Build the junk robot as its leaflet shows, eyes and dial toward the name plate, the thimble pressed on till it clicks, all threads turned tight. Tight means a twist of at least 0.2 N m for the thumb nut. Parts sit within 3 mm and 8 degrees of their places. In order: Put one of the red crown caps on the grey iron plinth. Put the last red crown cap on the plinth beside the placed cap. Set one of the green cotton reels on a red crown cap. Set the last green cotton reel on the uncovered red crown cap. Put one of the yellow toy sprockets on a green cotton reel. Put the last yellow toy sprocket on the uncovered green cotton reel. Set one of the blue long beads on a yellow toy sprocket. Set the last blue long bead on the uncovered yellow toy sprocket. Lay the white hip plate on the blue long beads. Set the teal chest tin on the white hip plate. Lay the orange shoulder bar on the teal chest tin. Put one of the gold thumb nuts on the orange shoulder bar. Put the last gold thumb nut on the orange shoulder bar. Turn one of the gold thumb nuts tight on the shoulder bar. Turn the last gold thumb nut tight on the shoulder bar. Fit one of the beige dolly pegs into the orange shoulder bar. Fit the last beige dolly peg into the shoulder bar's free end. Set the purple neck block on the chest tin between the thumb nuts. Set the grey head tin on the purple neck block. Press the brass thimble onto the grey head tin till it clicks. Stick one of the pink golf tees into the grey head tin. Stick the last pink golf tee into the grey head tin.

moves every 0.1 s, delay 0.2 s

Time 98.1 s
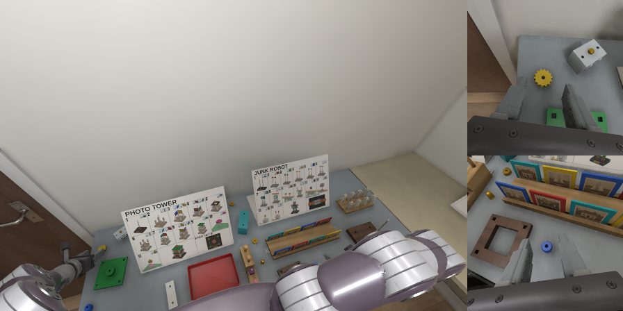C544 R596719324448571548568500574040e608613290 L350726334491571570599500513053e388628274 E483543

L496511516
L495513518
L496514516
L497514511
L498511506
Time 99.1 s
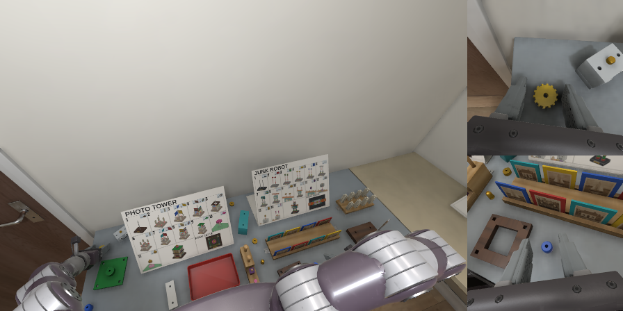C544 R596719324448571548568500574040e608613290 L347736344491571570599500513053e390643279 E483543

hold
L501499499
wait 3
L500499499500500500473
hold
hold
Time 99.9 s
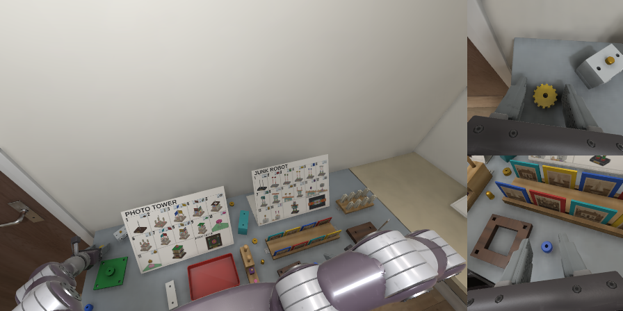C544 R596719324448571548568500574040e608613290 L347736344491571570599500513053e390642279 E483543

hold
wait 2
R507509493 L500492500500500500490
R513516487 L500486500
R510512490 L500489499
R504504496
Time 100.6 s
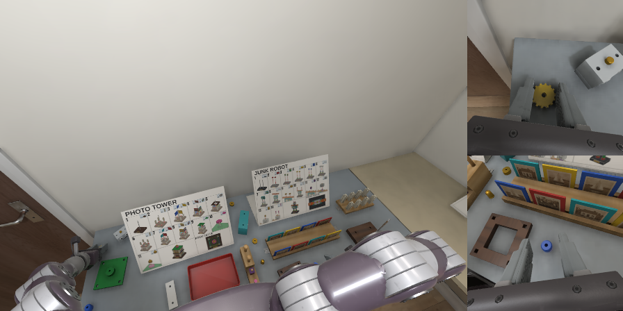C544 R598721322448571548568500574040e609614289 L348735344491571570599500513034e390641279 E483543

L500499499
hold
hold
hold
hold
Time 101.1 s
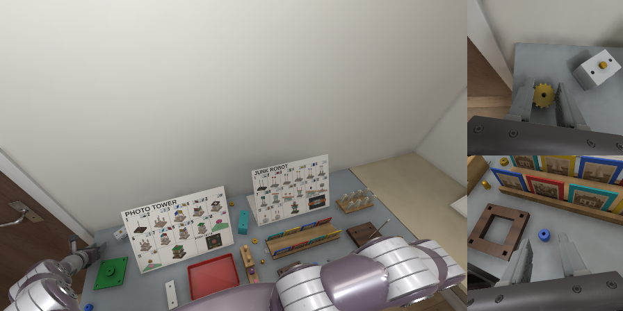C544 R600724320448571548568500573040e610618287 L347732344491571570599500513034e390638279 E483543

hold
hold
R500499499
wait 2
R495504502
R490509506
